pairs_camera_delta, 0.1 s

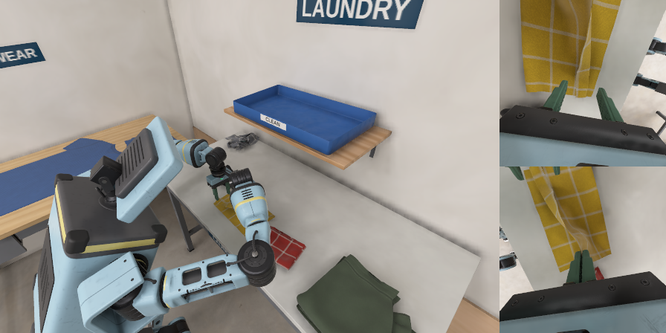R -4 163 1039, 12 56 82, 77 -57 28, 2. L -130 134 1163, 8 84 54, -79 38 -48, 55. Base. Camera 860, -6 -80 -59

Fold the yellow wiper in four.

R: position x=+0 y=+0 z=+0 grip=-2 | L: position x=+6 y=+0 z=-2 rotation rx=+0.5 ry=+0.6 rz=-0.8 | base forward=+0 left=+0 turn_left=+0.0
